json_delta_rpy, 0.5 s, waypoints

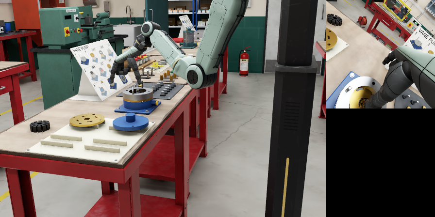R 610 -196 124, 1 2 -100, 100 7 1, 82, tips 19 -13 147, 20 125 148, 8 53 90, -13 47 81. Base. Camera -105 1245 490, 33 -89 -30, -94 -34 -2

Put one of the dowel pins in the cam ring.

{"arm": {"position": {"x": 4.7, "y": -21.0, "z": 7.8}, "rotation": {"roll": -1.8, "pitch": 0.0, "yaw": -1.2}, "grip": 0.58, "thumb": {"thumb_x": 0.0, "thumb_y": 10.9, "thumb_z": 1.7}, "index": {"index_x": -0.6, "index_y": -12.6, "index_z": 1.7}, "middle": {"middle_x": 0.0, "middle_y": 0.0, "middle_z": -0.3}, "ring": {"ring_x": 0.1, "ring_y": 0.8, "ring_z": -1.4}}}
